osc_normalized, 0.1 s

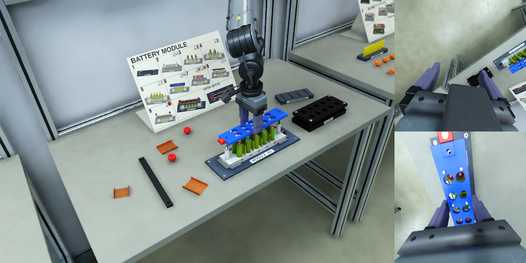R 348 -469 117, -1 1 -100, -62 -78 0, 53. L 318 -39 348, 0 0 -100, 0 -100 0, 94. Base. Camera 1215 -317 747, -75 -30 -59, -31 95 -8

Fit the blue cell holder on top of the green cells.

[0.000, 0.000, -0.016, 0.000, 0.000, 0.000, 0.08, 0.000, 0.000, 0.000, 0.000, 0.000, 0.000, -1.00, 0.000, 0.000, 0.000]
